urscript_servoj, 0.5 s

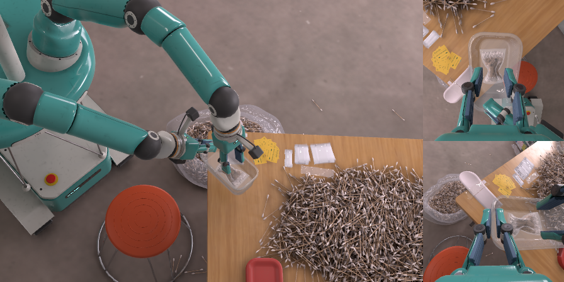R joints -28 67 65 42 25 -109, 619 240 110, 28 73 -62, 92 -2 39, 7. L joints -1 52 52 -22 60 4, 703 237 146, 31 -1 -95, -3 -100 0, 37. Torso joints 286. Camera 966 -267 1394, -25 36 -90, 70 70 9
servoj([-0.4900, 1.1627, 1.1359, 0.7377, 0.4334, -1.9089]) # right
rq_move(236) # right
servoj([-0.0172, 0.9021, 0.9022, -0.3829, 1.0445, 0.0734]) # left
rq_move(157) # left
set_torso([0.286])

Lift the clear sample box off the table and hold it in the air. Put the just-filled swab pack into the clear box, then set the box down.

servoj([-0.4785, 1.1673, 1.1215, 0.6257, 0.3296, -1.6691]) # right
rq_move(255) # right
servoj([0.0470, 0.7201, 1.0392, -0.3539, 1.0654, -0.0129]) # left
rq_move(69) # left
